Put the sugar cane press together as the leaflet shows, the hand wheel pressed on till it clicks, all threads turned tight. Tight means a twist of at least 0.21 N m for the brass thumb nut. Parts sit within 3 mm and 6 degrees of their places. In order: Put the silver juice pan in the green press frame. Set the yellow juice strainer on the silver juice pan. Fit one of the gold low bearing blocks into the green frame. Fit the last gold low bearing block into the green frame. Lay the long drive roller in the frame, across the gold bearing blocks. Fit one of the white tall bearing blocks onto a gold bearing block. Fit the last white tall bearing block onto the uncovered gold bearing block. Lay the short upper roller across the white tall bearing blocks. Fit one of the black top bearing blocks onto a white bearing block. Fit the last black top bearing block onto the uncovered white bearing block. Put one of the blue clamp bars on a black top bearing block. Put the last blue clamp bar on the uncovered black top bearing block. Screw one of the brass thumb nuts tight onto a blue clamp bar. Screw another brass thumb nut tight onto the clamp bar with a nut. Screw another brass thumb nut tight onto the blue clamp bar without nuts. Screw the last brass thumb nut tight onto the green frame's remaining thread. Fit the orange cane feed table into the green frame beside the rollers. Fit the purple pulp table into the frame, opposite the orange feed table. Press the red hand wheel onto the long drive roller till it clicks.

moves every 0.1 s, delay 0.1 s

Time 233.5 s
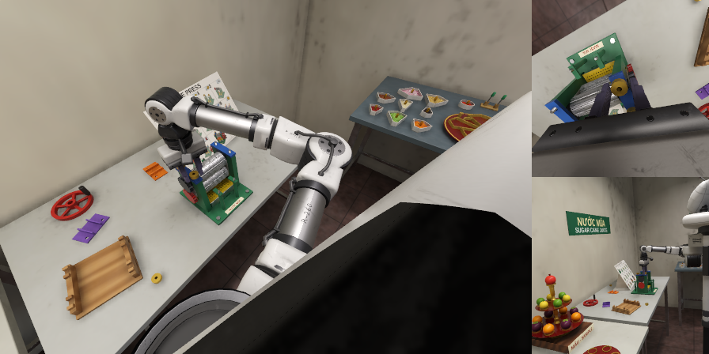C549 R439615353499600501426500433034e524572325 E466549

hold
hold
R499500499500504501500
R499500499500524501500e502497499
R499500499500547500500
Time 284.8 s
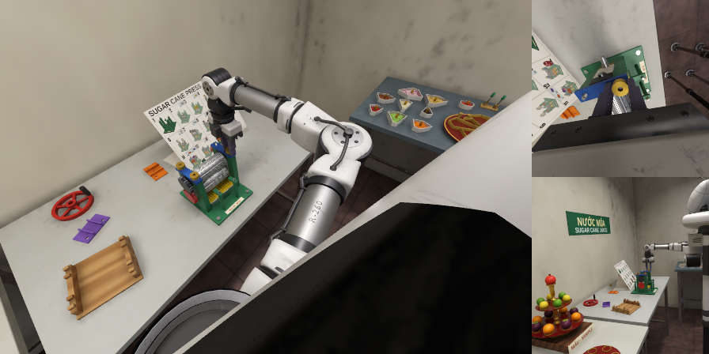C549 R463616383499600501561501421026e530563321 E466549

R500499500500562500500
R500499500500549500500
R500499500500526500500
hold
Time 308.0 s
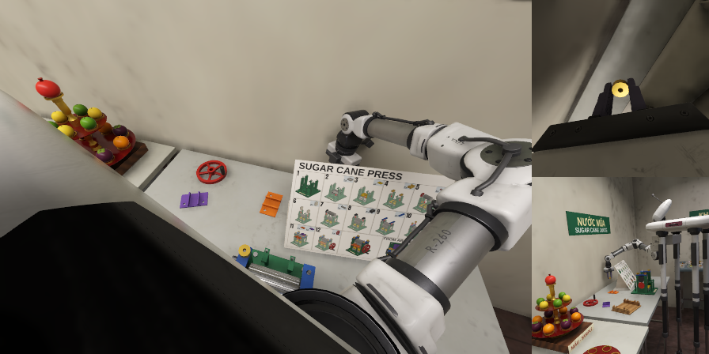C549 R559640375500600500546500411026e575551292 E534549

R501483500
R500483500
R499482500
R500482500e501497496
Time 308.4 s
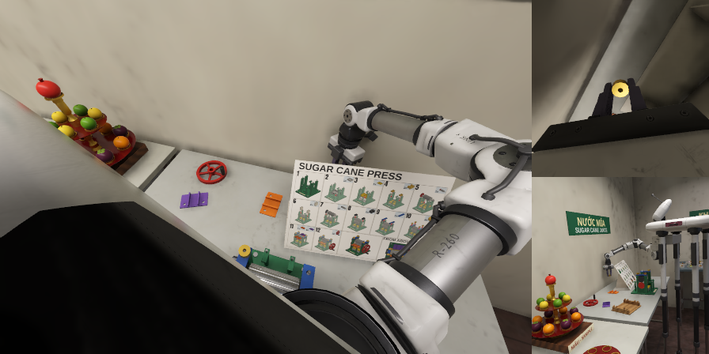C549 R559633375500600500546500411026e576550290 E534549

R500482500e503502496
R500483500e503501496
R500483500
R500482500
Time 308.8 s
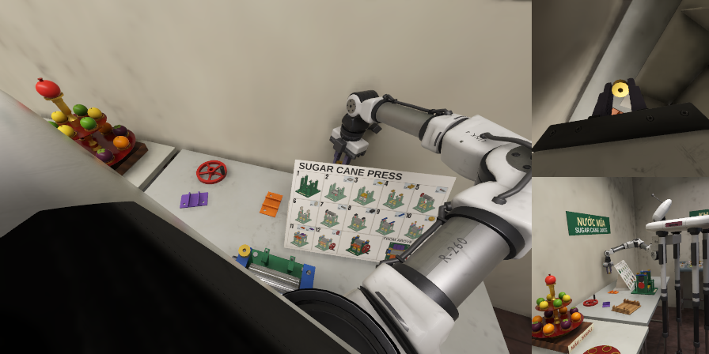C549 R559626375500600500546500411026e577549288 E534549

R500482500e501499498
R500482501e503504497
R500483500
R500483500
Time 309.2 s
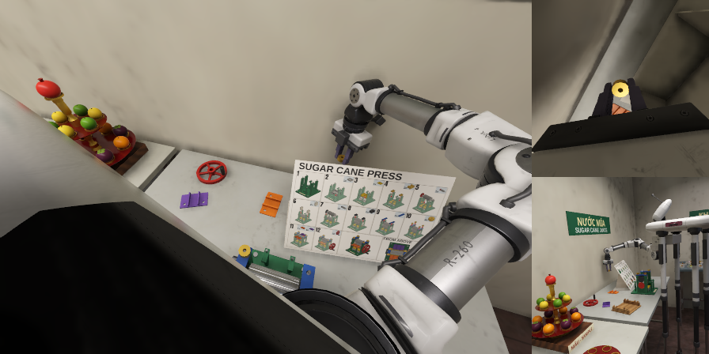C549 R559619375500600500547500412026e577548287 E534549

R500482500
R500482500e500499499
R500481500e502503499
R500478500
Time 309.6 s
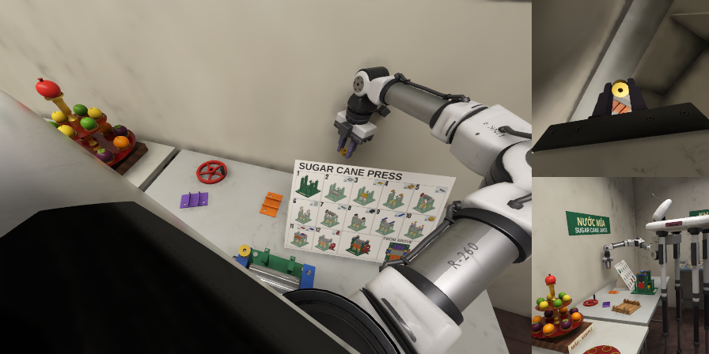C549 R559611375500600500547500411026e577547287 E534549

R500471501
R499458501e497494501
R499450500e495492502
R500456500e494489502
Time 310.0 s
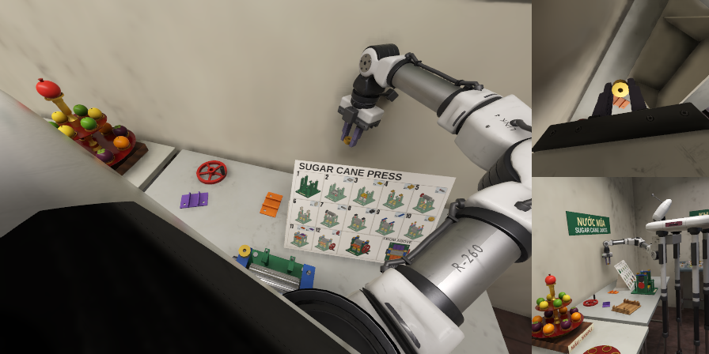C549 R559597375500600500547500412026e577546287 E534549

R500470500
R500485500
hold
hold
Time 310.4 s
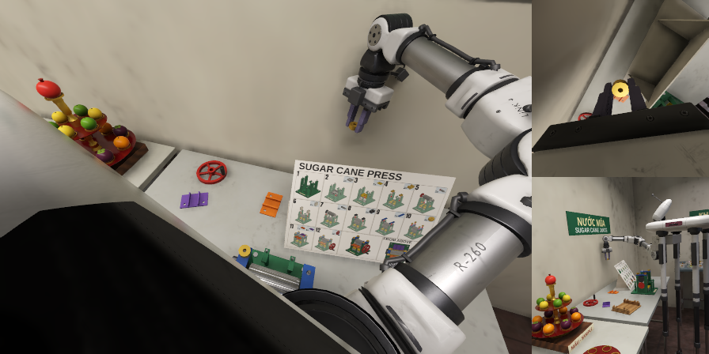C549 R559587375500600500547500412026e575542287 E534549

hold
B498502500
B494506500
B488512500
R499499500 B481518500
